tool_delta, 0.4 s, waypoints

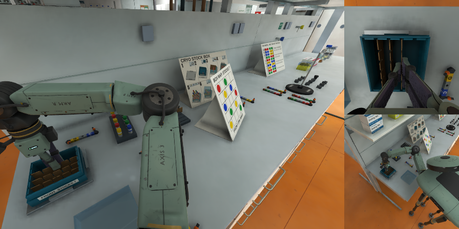R -392 399 278, -1 100 0, -58 0 81, 1. Base. Camera 452, 0 57 82, 100 0 0

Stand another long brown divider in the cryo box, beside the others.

R500500505501499501499 B500500500
